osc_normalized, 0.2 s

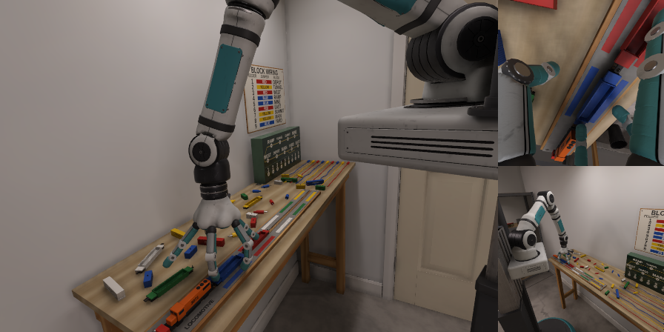R 350 385 32, -8 6 -99, -99 15 9, 96, tips 0 -56 147, 111 -36 131, 33 45 147, -33 45 147, -113 -36 129. Base. Camera -109 619 370, 78 -57 -24, -60 -79 -9

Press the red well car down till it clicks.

[-0.001, 0.002, -0.024, 0.028, 0.011, -0.007, -0.23, 0.000, 0.000, 0.000, 0.000, 0.000, 0.000, 0.000, 0.000, 0.000, 0.000, 0.000, 0.000, 0.000, 0.000, 0.000, 0.000, 0.000, 0.000]
